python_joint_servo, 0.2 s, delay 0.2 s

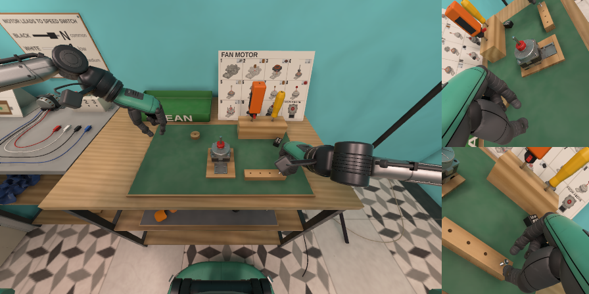R joints 116 76 -124 144 36 -63 80, 415 -195 68, 8 1 -100, 100 5 8, 8, tips 15 31 124, 15 63 126, 6 43 74, -10 41 66, -22 39 59. L joints 115 66 -106 104 122 -60 -46, 486 200 154, 0 0 -100, -26 97 0, 7, tips 15 -31 125, 16 -62 126, 7 -44 74, -10 -40 66, -22 -39 60. Torso joints 225. Base. Head 0 39. Camera 149 0 454, 68 0 -74, 0 -100 0
right.servo_j([2.022, 1.333, -2.159, 2.505, 0.637, -1.101, 1.393])
right.gripper.move(0.008)
right.move_thumb(0.015, 0.031, 0.124)
right.move_index(0.015, 0.063, 0.126)
right.move_middle(0.006, 0.043, 0.074)
right.move_ring(-0.010, 0.041, 0.066)
right.move_little(-0.022, 0.039, 0.059)
left.servo_j([2.014, 1.155, -1.847, 1.812, 2.130, -1.047, -0.796])
left.gripper.move(0.007)
left.move_thumb(0.015, -0.031, 0.125)
left.move_index(0.016, -0.062, 0.126)
left.move_middle(0.007, -0.044, 0.074)
left.move_ring(-0.010, -0.040, 0.066)
left.move_little(-0.022, -0.039, 0.060)
torso.move(0.225)
base.move(0.000, 0.000, 0.000)
head.move(0.002, 0.682)

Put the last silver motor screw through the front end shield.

right.servo_j([1.982, 1.313, -2.171, 2.486, 0.582, -1.086, 1.428])
right.move_thumb(0.014, 0.031, 0.124)
right.move_middle(0.006, 0.043, 0.073)
right.move_ring(-0.010, 0.041, 0.065)
right.move_little(-0.021, 0.039, 0.060)
left.move_thumb(0.015, -0.031, 0.124)
left.move_little(-0.021, -0.039, 0.060)
